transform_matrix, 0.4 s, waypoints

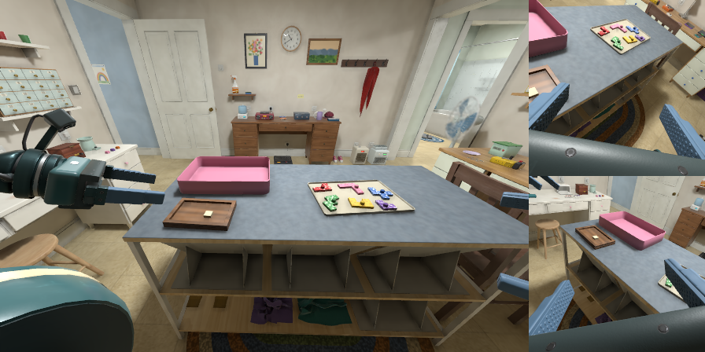R 363 -176 324, 39 88 -28, 88 -28 38, 110. L 290 351 305, 74 -50 -45, -49 -86 14, 110. Base. Camera 113 37 487, 80 35 -48, 40 -92 0
right matrix: -0.255 0.884 0.392 0.363 0.392 -0.276 0.877 -0.176 0.884 0.378 -0.276 0.324; gripper: 0.110
left matrix: 0.462 -0.488 0.741 0.290 -0.115 -0.861 -0.496 0.351 0.880 0.144 -0.453 0.305; gripper: 0.110
base: 0.000 0.000 0.000

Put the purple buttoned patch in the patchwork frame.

right matrix: -0.255 0.884 0.392 0.363 0.392 -0.276 0.878 -0.176 0.884 0.377 -0.276 0.324
left matrix: 0.462 -0.488 0.741 0.290 -0.115 -0.861 -0.495 0.350 0.879 0.143 -0.454 0.305
base: 0.025 -0.029 0.029
